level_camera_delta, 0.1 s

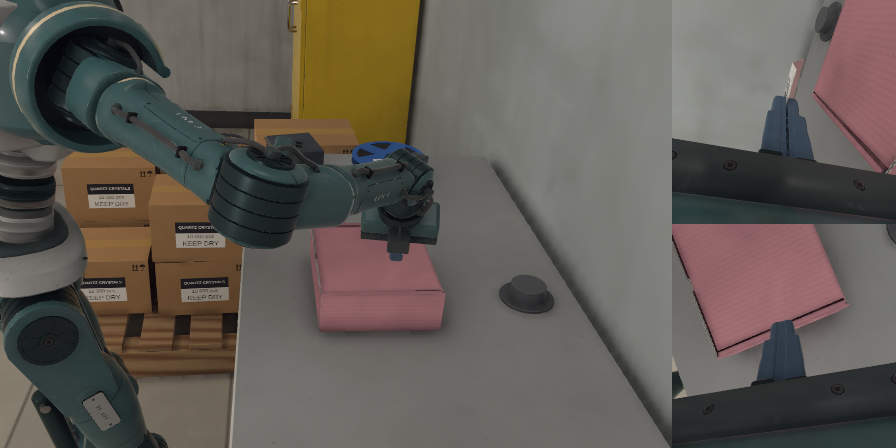R 125 582 985, 6 86 51, 100 -1 -10, 0. L 29 561 1187, 98 19 3, -19 98 -3, 0. Base. Camera 743, 3 48 88, 100 -5 0

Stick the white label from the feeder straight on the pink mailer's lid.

R500500503500500500501 L521526450499503501500 B500500500
